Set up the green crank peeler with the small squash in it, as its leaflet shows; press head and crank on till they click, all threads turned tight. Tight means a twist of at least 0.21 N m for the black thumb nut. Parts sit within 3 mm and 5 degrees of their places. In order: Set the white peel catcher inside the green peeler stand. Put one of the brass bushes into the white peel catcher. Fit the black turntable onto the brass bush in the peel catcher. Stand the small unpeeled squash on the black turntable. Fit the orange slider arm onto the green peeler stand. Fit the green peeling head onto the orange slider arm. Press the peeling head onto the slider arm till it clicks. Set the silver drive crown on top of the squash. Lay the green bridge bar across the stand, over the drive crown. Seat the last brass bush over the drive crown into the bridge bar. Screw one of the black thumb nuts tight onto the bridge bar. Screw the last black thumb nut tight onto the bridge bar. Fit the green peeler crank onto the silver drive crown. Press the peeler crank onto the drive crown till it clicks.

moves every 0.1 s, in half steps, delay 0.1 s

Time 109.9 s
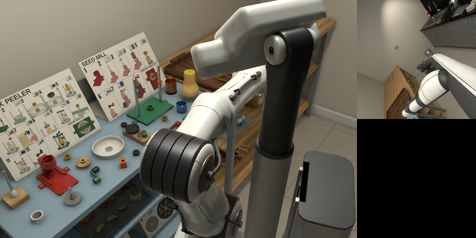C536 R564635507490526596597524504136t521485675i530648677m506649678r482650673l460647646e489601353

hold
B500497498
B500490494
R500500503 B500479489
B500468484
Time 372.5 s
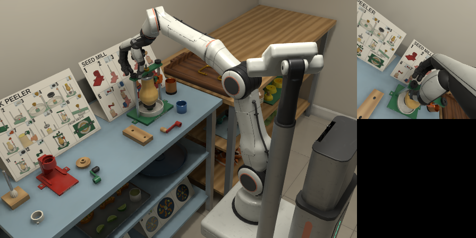C536 R444687585498600500423499564040t521536676i534597678m509597678r486557594l469555584e541646493

R502500501499466502500
R503500502499468502500
R503498500500474500500
R503498500500480500500t500502500i500498500m500498500
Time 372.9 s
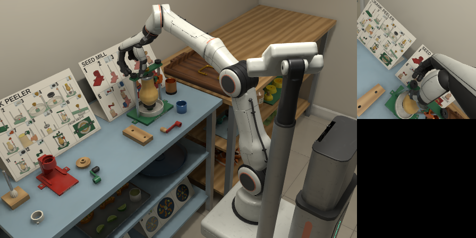C536 R444687586498600499410499543040t521536676i534597678m509597678r486557594l469555584e540648498

R502500497t500504500i500496500m500496500
R501504498499498502500t500504500m500496500
Rt500504500i500496500m500496500
R503500500500500500500t500504500i500496500m500496500
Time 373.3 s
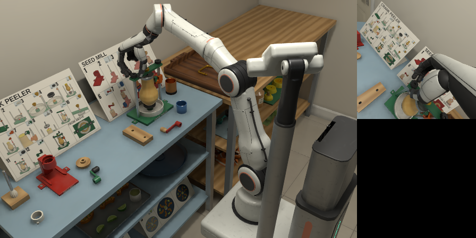C536 R443688585498600498407499537032t521540676i534593678m509593678r486557594l469555584e539648500

Ri500496500m500496500
Rt500504500i500496500m500496500
Rt500504500i500496500m500496500
Ri500496500m500496500
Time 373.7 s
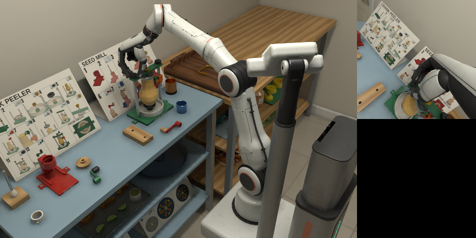C536 R444688585498600499407499537023t522544677i534588678m509588678r486557594l469555584e539648500

Rt500501500i499500500m499500500
Rt501514496i498494498m499494497r500500498l501500499
Rt503529490i497486495m499487494r500500496l501501496
Rt503534487i498483494m500485493r500500496
Rt502526491i498487496m500489496r500500496l501501496
Rt502527491i498486496m500489496r500500496l501501497
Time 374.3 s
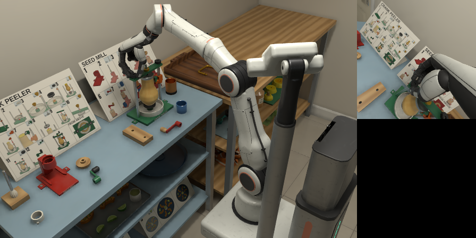C536 R444688585498600498407499537018t522547676i534587678m508585677r486557590l470556581e539648500

Rt503530489i497484495m499487495r500500496l501501497
Rt503531488m499486494r500501496l500501497
R501498498t503532488i497484494r499501496l500501497
Rt503533487r499501496l500501497
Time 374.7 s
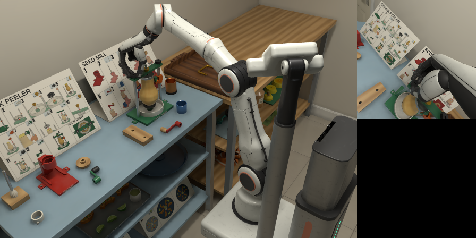C536 R444688585498600498407499537018t522547676i534586678m508585677r486558586l470557577e539648500

R501498498500506500500t504537485i496481493m500484493r499501496l500501497
R501498498500516500500t504538484m500484492
R501498498500530500500r500502498l500501498
R502498497500542500500
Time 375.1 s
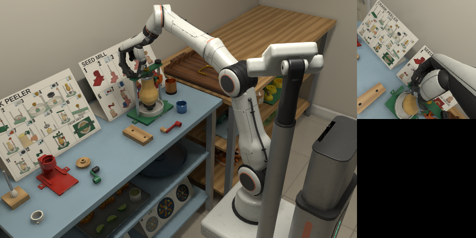C536 R444688585498600498409499542017t521547676i534586678m509585677r486559581l469559573e540648498

R502498497500550500500
R502498497501552498500r500502499
R501498498501552498500
R501498498501552498500
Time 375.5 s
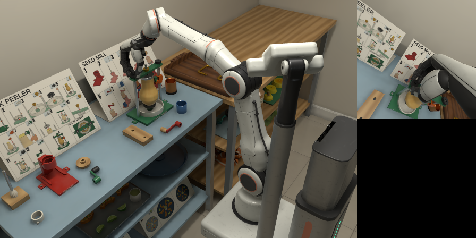C536 R444688585497600499430499571017t521547676i534587678m509585677r486560580l469560572e542646492

R502498497501552498500
R502498497501552498500
R501498498500552497500
R501498498500554497500
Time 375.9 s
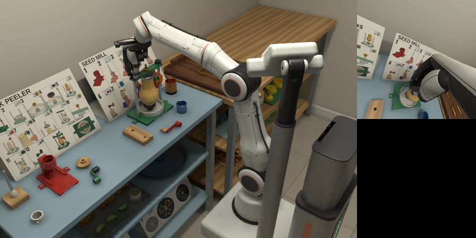C536 R444688585497600501463498593017t521547676i534587678m509585677r486561579l469560572e540646490

R501498498498552499500
R501498498498550499500
R503498500500546497500
R503498500500536497500
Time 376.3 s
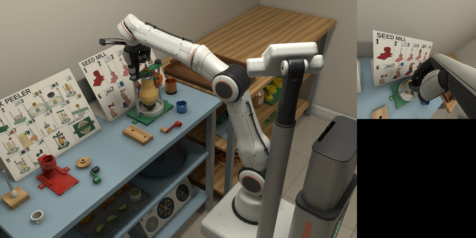C536 R443687585497600502502498600017t521547676i534587678m509585677r486561579l469560572e532649493

R503498500498522499500
R503498500498510499500
hold
hold
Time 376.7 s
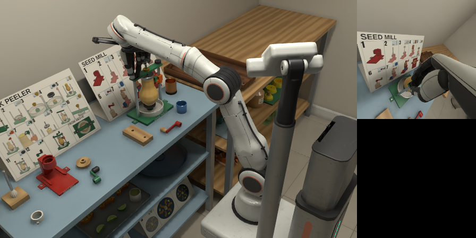C536 R443687585498600503520497598017t520547676i534586678m509586677r486561579l469560572e526651495

R506498499497508500500
R506498499497518500500
R504498498498530499500
R504498498498538499500t508537485
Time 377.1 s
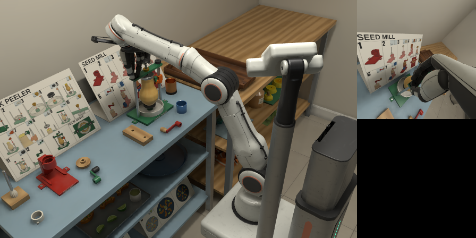C536 R443687585498600502526498597017t519548676i534586678m509586677r486561579l469560572e524652496

R506498499498534499500
R507498498498526499500
R506498499497514500500
R506498499497506500500t510537485m499482492
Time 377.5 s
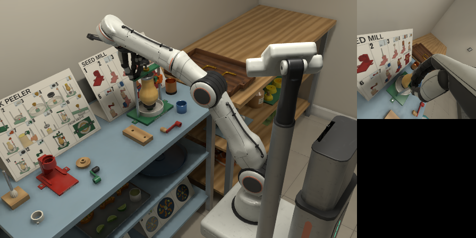C536 R443687585499600503547497588017t518548676i534585678m509586677r486561579l469560572e516658500

hold
hold
Rt505520494i498490497m500491497
Rt499500500i500499500m501500500
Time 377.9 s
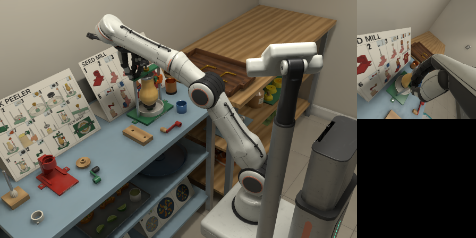C536 R443687585499600503549498587017t519547676i534585678m509586677r486561579l469560572e515659501

Rt499499500i500501500m500501500
Rt499499500i500502500m500502500
Rt500499499i499502499m500502499
Rt500498500i499502500m500503500
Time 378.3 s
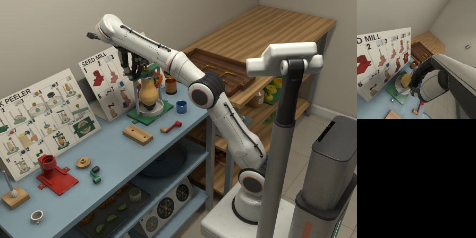C536 R443687585499600503549498587022t519545676i535588678m509588678r486561579l469560572e515659501

Rt501492500i499507500m500507500r500497504l501498504
Rt502493500i499508500r500496505l500498504
Rt502495500r500497510l501497508
Rt502499500i500501500l500499505
